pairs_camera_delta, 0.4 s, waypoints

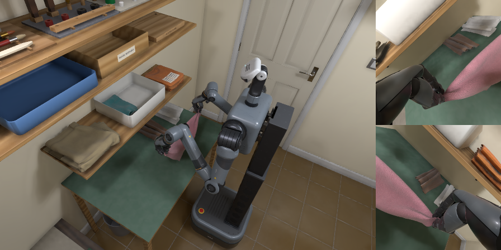R 73 -102 1684, 9 74 66, -92 -19 33, 0, tips 15 35 124, 24 51 125, 6 52 125, -13 48 121. L -137 153 1410, 7 76 64, 82 32 -47, 0, tips 16 -35 124, 24 -52 125, 6 -50 125, -13 -48 121. Base. Camera 1365, 7 -70 -71

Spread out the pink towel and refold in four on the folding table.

R: position x=-31 y=+1 z=+23 rotation rx=+2.3 ry=-3.9 rz=+4.1 grip=-1 thumb thumb_x=+7 thumb_y=+37 thumb_z=-18 index index_x=-2 index_y=-22 index_z=-11 middle middle_x=+0 middle_y=-13 middle_z=-7 ring ring_x=+0 ring_y=+0 ring_z=+0 | L: position x=-31 y=+1 z=+23 rotation rx=+3.3 ry=-3.4 rz=+3.6 thumb thumb_x=+5 thumb_y=-35 thumb_z=-18 index index_x=-2 index_y=+24 index_z=-11 middle middle_x=+0 middle_y=+11 middle_z=-6 ring ring_x=+0 ring_y=+0 ring_z=+0 | base forward=+0 left=+0 turn_left=+0.0
